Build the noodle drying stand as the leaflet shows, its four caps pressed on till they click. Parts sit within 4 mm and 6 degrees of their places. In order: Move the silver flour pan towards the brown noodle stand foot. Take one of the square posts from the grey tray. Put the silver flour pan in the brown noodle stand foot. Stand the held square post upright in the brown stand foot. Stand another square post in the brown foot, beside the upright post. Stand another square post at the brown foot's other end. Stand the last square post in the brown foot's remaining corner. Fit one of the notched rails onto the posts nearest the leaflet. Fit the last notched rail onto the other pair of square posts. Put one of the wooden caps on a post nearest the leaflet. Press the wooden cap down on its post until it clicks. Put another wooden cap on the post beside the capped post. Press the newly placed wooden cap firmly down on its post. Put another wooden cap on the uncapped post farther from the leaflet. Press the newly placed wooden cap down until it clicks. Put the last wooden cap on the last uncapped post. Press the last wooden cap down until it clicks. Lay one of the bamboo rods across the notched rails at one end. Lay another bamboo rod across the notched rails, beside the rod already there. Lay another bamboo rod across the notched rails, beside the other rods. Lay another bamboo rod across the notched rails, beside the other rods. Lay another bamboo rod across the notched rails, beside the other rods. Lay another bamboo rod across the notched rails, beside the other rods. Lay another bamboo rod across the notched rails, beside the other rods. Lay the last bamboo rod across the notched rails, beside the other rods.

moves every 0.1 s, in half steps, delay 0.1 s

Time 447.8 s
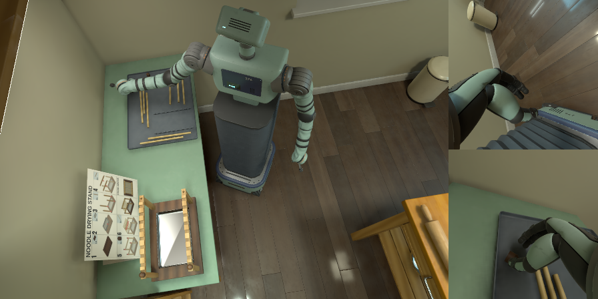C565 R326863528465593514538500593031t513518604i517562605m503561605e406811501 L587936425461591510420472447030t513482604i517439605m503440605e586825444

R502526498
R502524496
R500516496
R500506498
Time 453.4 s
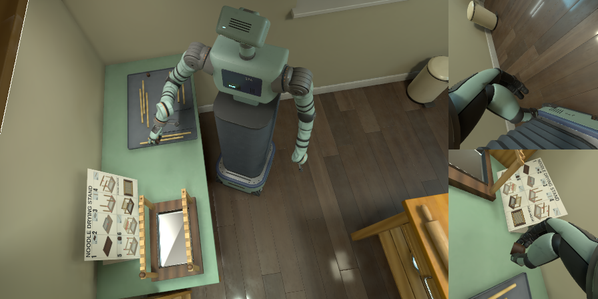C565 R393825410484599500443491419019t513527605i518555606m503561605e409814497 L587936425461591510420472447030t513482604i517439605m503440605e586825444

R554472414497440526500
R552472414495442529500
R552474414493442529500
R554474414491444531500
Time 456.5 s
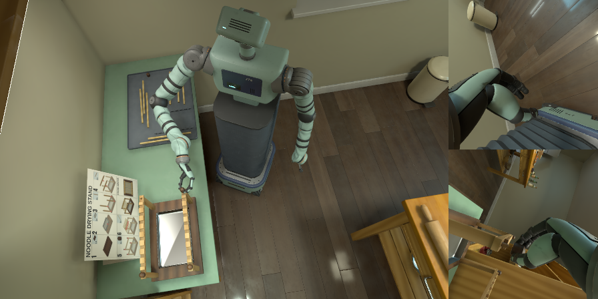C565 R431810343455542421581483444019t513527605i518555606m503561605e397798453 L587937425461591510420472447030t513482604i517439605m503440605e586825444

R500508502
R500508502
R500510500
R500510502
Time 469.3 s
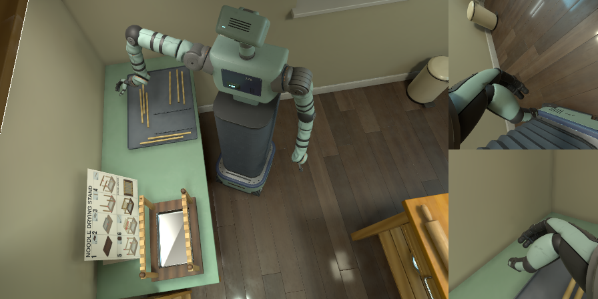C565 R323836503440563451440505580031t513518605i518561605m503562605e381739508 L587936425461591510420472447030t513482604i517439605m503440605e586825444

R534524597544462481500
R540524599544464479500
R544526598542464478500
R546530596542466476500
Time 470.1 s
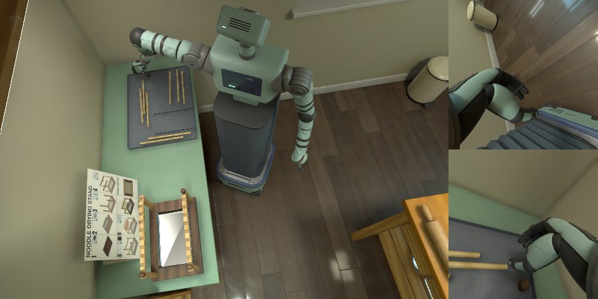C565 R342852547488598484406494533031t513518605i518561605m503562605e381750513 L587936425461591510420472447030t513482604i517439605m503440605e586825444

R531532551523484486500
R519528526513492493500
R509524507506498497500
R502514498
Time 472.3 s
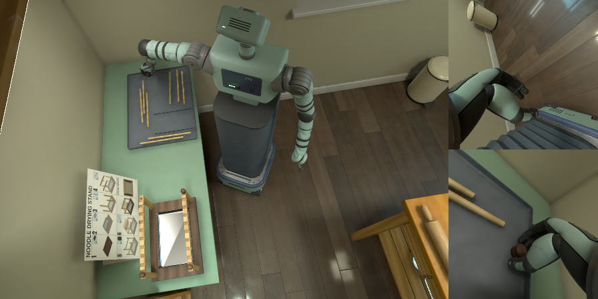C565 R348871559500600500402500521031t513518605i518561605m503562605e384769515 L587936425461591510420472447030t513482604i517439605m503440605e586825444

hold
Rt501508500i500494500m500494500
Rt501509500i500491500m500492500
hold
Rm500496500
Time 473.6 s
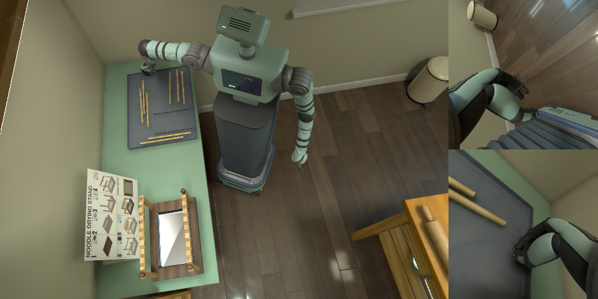C565 R348871559500600500402500521004t513533603i517544603m503554605e384769515 L587936425461591510420472447030t513482604i517439605m503440605e586825444

hold
Rt499494502
hold
R502492498
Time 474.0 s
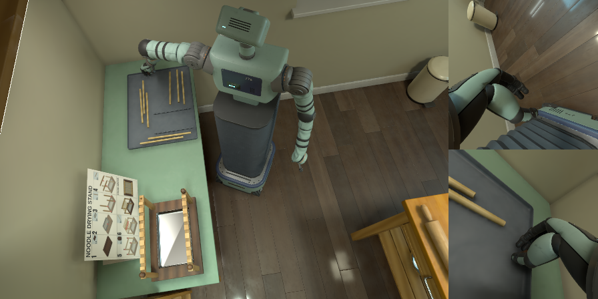C565 R348871559500600500402500521013t512528605i517551605m503554605e384769515 L587936425461591510420472447030t513482604i517439605m503440605e586825444

R502486498
R502476498
R502464498
R500452498
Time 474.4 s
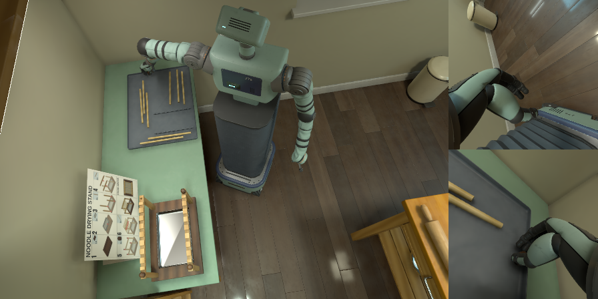C565 R349868559500600500402500521013t512527605i517552605m503554605e384766515 L587936425461591510420472447030t513482604i517439605m503440605e586825444

R500448498
R502464498
hold
hold
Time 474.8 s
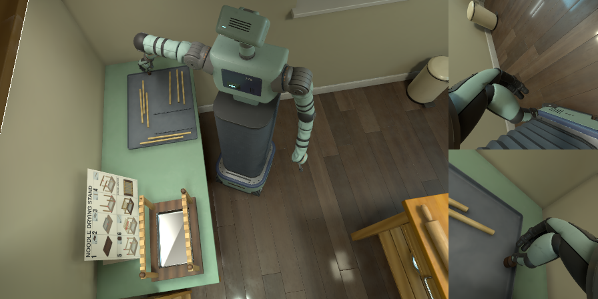C565 R349860559500600500402500521013t512527605i517552605m503554605e382758515 L587936425461591510420472447030t513482604i517439605m503440605e586825444

hold
R505488506m500499500
R507480511
R509478513m500499500
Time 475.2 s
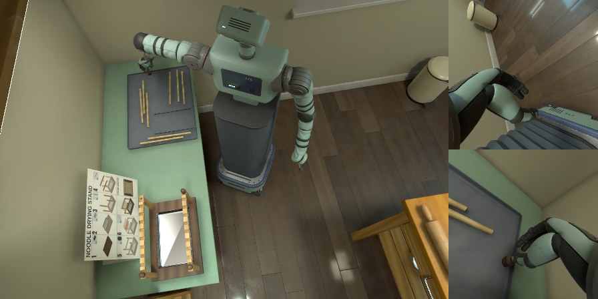C565 R349858560500600500402500520013t512527605i517552605m503553605e382757515 L587936425461592510420472447030t513482604i517439605m503440605e586825444

R509482513
R505500508
R502518502
R502514498
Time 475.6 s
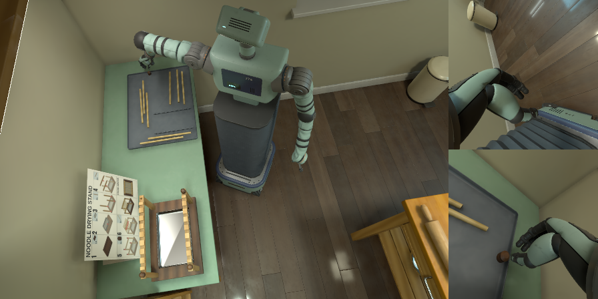C565 R350858563500600500402500520013t512527605i517552605m503553605e383757516 L587936425461591510420472447030t513482604i517439605m503440605e586825444

hold
hold
R502496498
R502500498
R500520498498502500500
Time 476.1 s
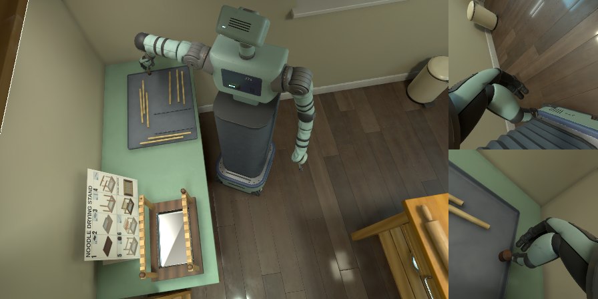C565 R350859562500600500402500520013t512527605i517552605m503553605e383759516 L587936425461591510420472447030t513482604i517439605m503440605e586825444

R500540498498502498500
R500532498
R500518498
R502506498
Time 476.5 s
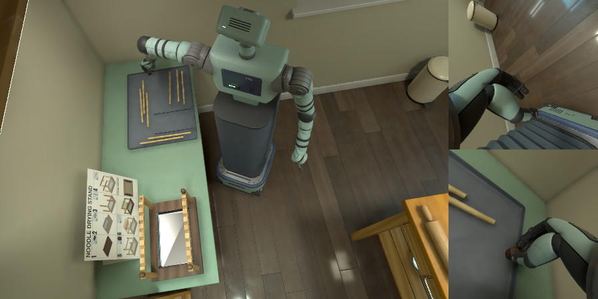C565 R350866562501600499402501521013t512527605i517552605m503553605e384765517 L587936425461591510420472447030t513482604i517439605m503440605e586825444

hold
R509498493
R515498488i501500500
R519498486m500499500
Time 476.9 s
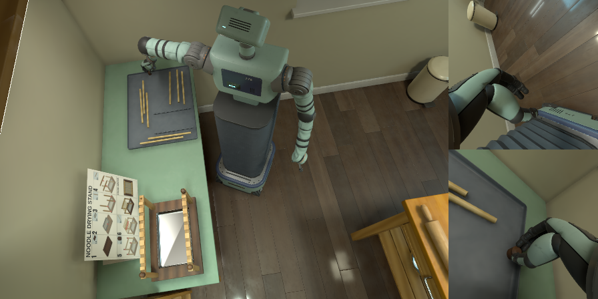C565 R351867562501600499402501521013t512527605i517552605m503553605e384766517 L587936425461591510420472447030t513482604i517439605m503440605e586825444

R519498486t501499500
R511496489
hold
R502492498
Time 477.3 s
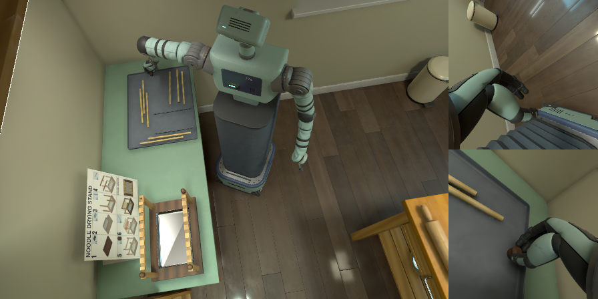C565 R354867560501600499402501521014t513526605i518552605m503553605e384764516 L587936425461591510420472447030t513482604i517439605m503440605e586825444

R502484498
R500474498t500501500
R500470498
R502478498
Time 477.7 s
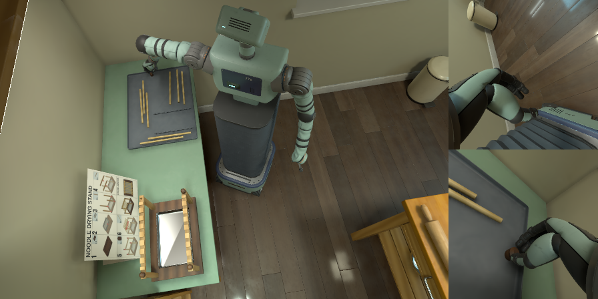C565 R354865560501600499402501521014t513526605i518552605m503552605e383762516 L587936425461592510420472447030t513482604i517439605m503440605e586825444

hold
hold
hold
Rt500495500i499505500m500505500
Rt500490500i499509500m500510500
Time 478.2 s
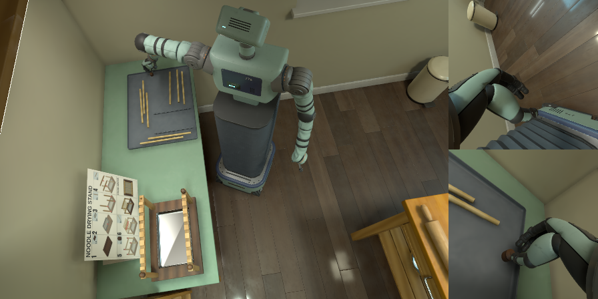C565 R354862560501600499402501521013t513527605i518552605m503552605e383760516 L587936425461591510420472447030t513482604i517439605m503440605e586825444

Rm500509500
Ri500505500
hold
hold
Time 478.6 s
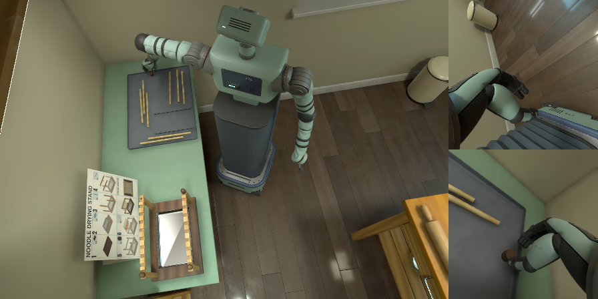C565 R354862560501600499402501521031t513517605i517561605m503561605e383760516 L587936425461591510420472447030t513482604i517439605m503440605e586825444

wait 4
R502500498
R502510498500498500500
R500518500e502530496
R502524500e504530496
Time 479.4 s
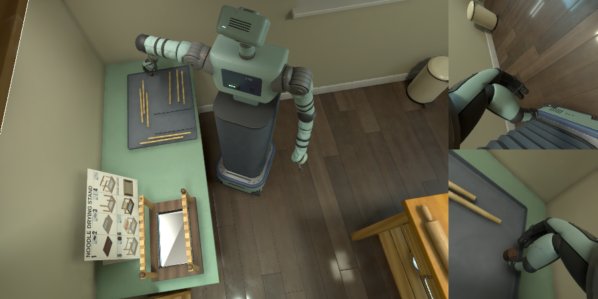C565 R354864560501600499402501521032t513517605i518561605m503562605e383761516 L587936425461591510420472447030t513482604i517439605m503440605e586825444

R502524498502498502500
R502520498
R502512498
R502502498500500500500
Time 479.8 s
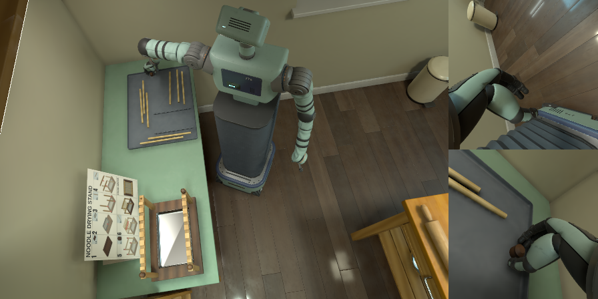C565 R354870560501600499402501519032t513517605i518561605m503562605e384767516 L587936425461591510420472447030t513482604i517439605m503440605e586825444

hold
hold
Rt500507500i500494500m500494500
Rt501509500i500491500m500492500
hold
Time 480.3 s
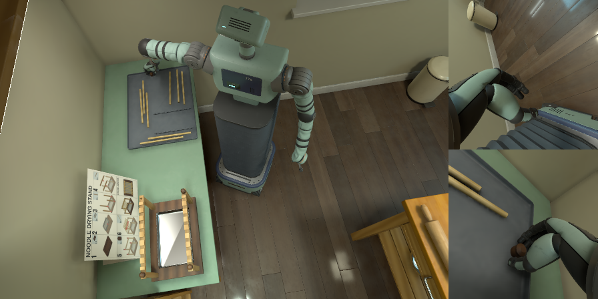C565 R354871560501600499402501519026t513520605i518559606m503559605e384768516 L587936425461591510420472447030t513482604i517439605m503440605e586825444

hold
hold
Rt500503499i500498499
Rt500505499i500497499m500498500
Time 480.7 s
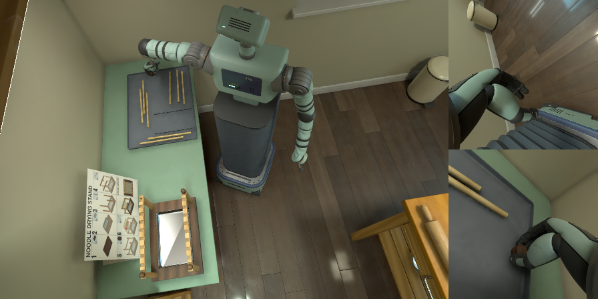C565 R354870560501600499402501519017t514524605i518553606m503554605e384768516 L587936425461591510420472447030t513482604i517439605m503440605e586825444

Rt500506499i500496499m500497500
Rt499507499i500496499m501496499
Rt499507498i500495499
Rt499508498m501496498
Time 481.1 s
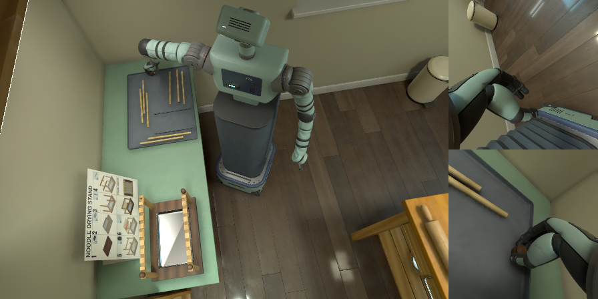C565 R354870560501600499402501519015t514526605i518552605m504554606e384768516 L587936425461591510420472447030t513482604i517439605m503440605e586825444

hold
hold
R500492498
R500486498
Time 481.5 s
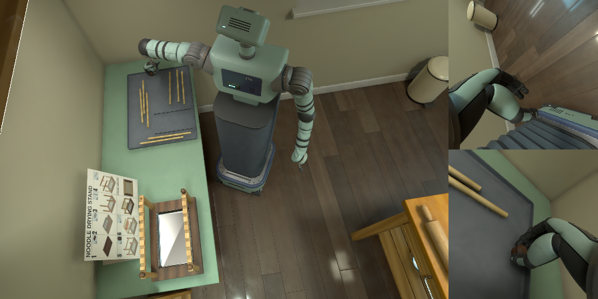C565 R354870560501600499402501519014t513526605i518552605m504553605e384768516 L587936425461591510420472447030t513482604i517439605m503440605e586825444

R502476498
R502464498
R502452498
R502446498
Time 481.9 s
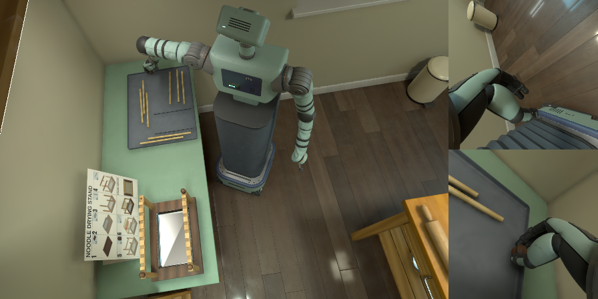C565 R354865560501600499402501520014t513526605i518552605m504553605e383764516 L587936425461592510420472447030t513482604i517439605m503440605e586825444

R502464498
hold
hold
hold
R496492476488508505500
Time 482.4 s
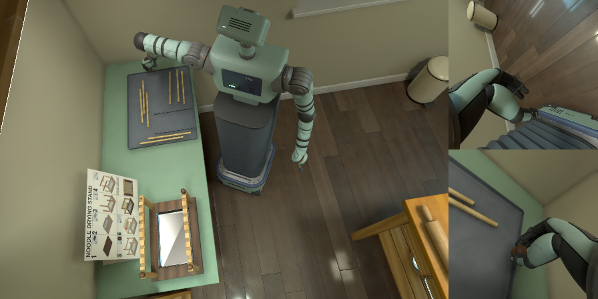C565 R354859560501600499402501520014t513526605i518552605m504553605e382757515 L587936425461591510420472447030t513482604i517439605m503440605e586825444

R491486451475518511500
R489482431465526516500
R486480419458532518500
R485480413453534517500
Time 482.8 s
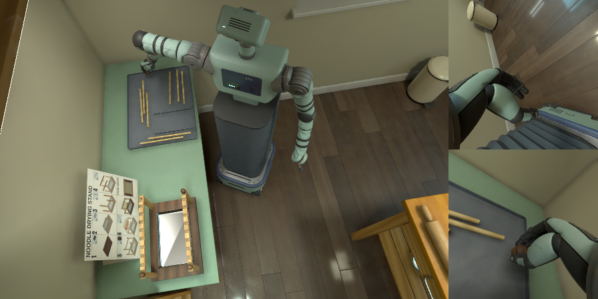C565 R352857550492598483405498532014t513526605i518552605m504553605e382754515 L587936425461591510420472447030t513482604i517439605m503440605e586825444

R485480409451536515500
R485480409449536515500
R487480409447534513500
R487480411447532511500
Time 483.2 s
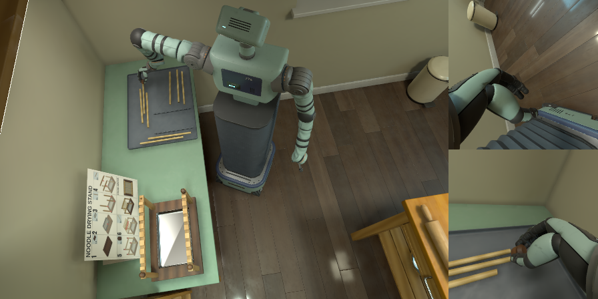C565 R348853530472584454418503557014t513526605i518552605m504553605e381749513 L587936425461591510420472447030t513482604i517439605m503440605e586825444

R487482411447532511500
R489482413447532509500
R493482412444532508500
R493482412444532506500
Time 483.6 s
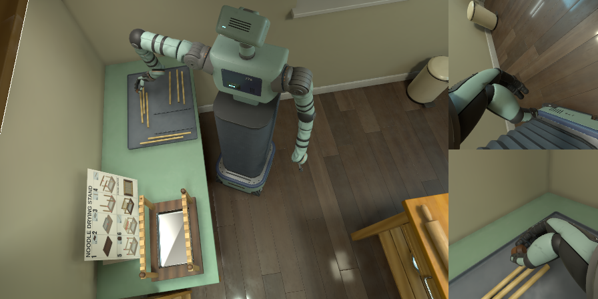C565 R344849509451558434433524571014t513526605i518552605m504553605e381749511 L587936425461591510420472447030t513482604i517439605m503440605e586825444

R493484414444532506500
R495484414444530504500e492518481
R497484414444530504500
R498482416446530501500
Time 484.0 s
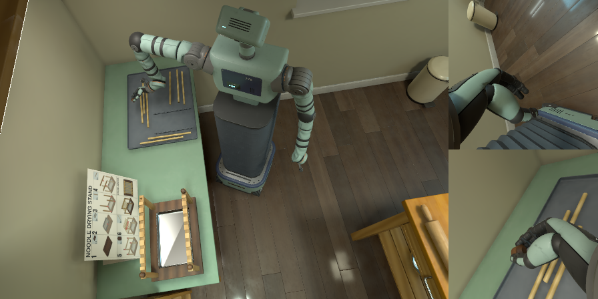C565 R342845490432525431450553569014t513526605i518552605m504553605e379752508 L587936425461591510420472447030t513482604i517439605m503440605e586825444

R500482416446530501500
R502482417444528502500
R504482417444528500500
R504480417443528498500
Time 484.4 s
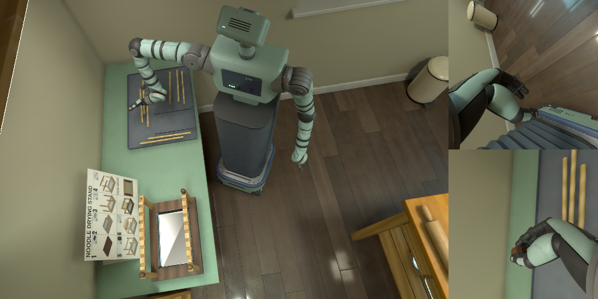C565 R341840472417497444463578550014t513526605i518552605m504553605e378757504 L587936425461591510420472447030t513482604i517439605m503440605e586825444

R504480419443528498500
R506480417443528496500
R508480417443528496500
R508478419443526496500
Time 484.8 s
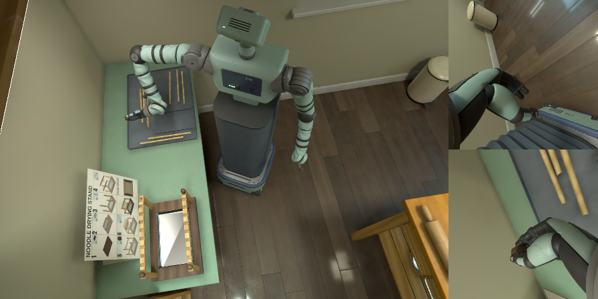C565 R341836454407480469473595519014t513526605i518552605m504553605e378763499 L587936425461591510420472447030t513482604i517439605m503440605e586825444

R510478421443526494500
R512476418443526494500
R514476418445526493500e504536457
R514476418445526491500e505534453
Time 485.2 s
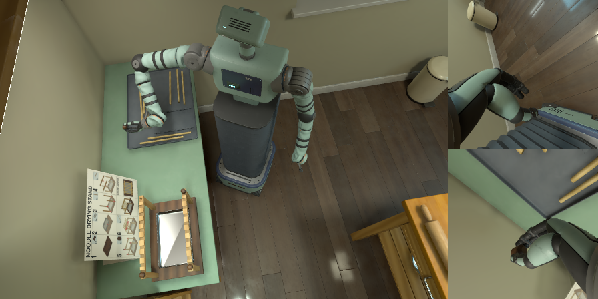C565 R342832437403477500477596481014t513526605i518552605m504553605e378772492 L587936425461591510420472447030t513482604i517439605m503440605e586825444

R516474418443526490500
R518472418445528489500
R520474420445528489500
R522474417444526487500
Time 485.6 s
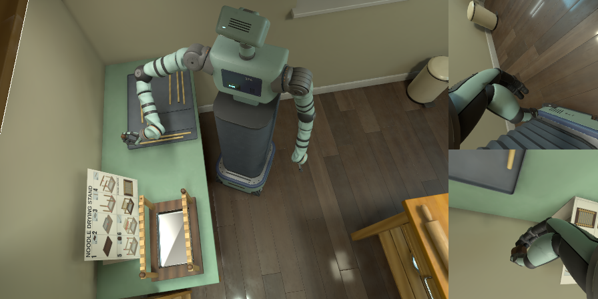C565 R346827420405491529476581447014t513526605i518552605m504553605e380780482 L587936425461591510420472447030t513482604i517439605m503440605e586825444

R522472417444526487500
R524470417444526485500
R526470419446526485500e523518433
R526470419446528485500
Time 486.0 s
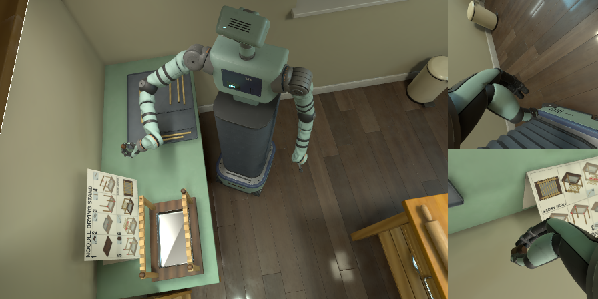C565 R351823402414517548469556423014t513526605i518552605m504553605e385788469 L587936425461591510420472447030t513482604i517439605m503440605e586825444

R528470417446528483500
R530470417446528481500
R532470418448528481500
R534470418448528479500
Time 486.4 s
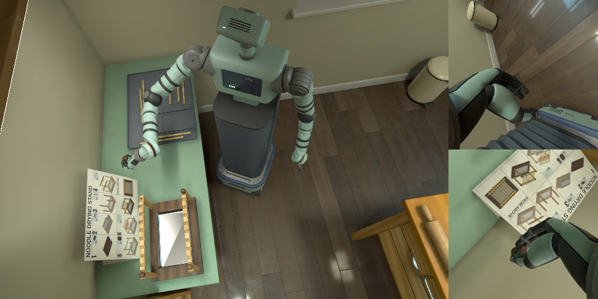C565 R357818383430549552455526415014t513526605i518552605m504553605e392791453 L587937425461591510420472447030t513482604i517439605m503440605e586825444

R536470418447528477500
R538470418449528477500
R538470418451530475500e534472436
R540470420453530473500
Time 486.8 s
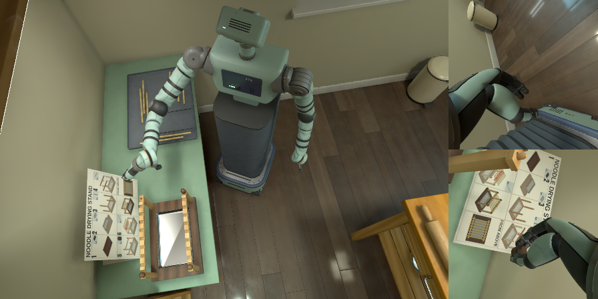C565 R365813364453578541438503422014t513526605i518552605m504553605e401789437 L587937425461591510420472447030t513482604i517439605m503440605e586825444

R540470420453530471500
R540470422455530470500
R541474428457528472500
R536478440463522476500
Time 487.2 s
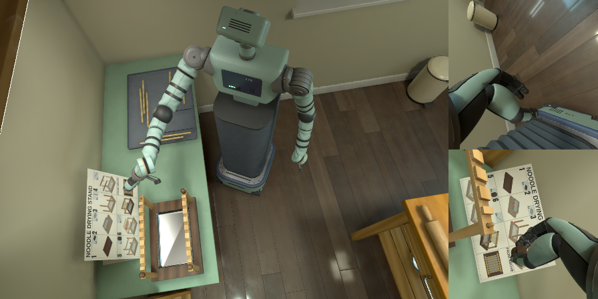C565 R375808344480596519420495440014t513526605i518552605m504553605e410781423 L587937425461591510420472447030t513482604i517439605m503440605e586825444

R528482455472518481500
R514502477485510489500
R503520494494502497500
R498516502
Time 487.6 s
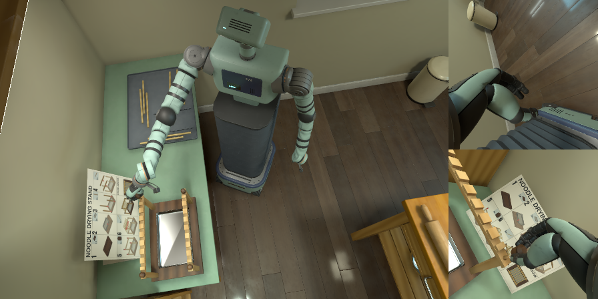C565 R382806333496600500412497452014t513526605i518552605m504553605e415776418 L588937425461591510420472447030t513482604i517439605m503440605e586825444

R498504504
R498498502500500500500
hold
hold
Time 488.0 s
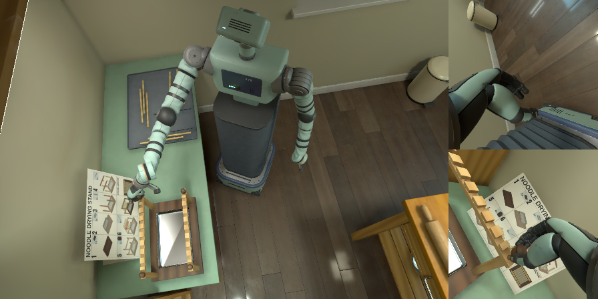C565 R382809333496600499412497453014t513526605i518552605m504553605e415777418 L587937425461591510420472447030t513482604i517439605m503440605e586825444

hold
hold
R501498506
R499498508
hold
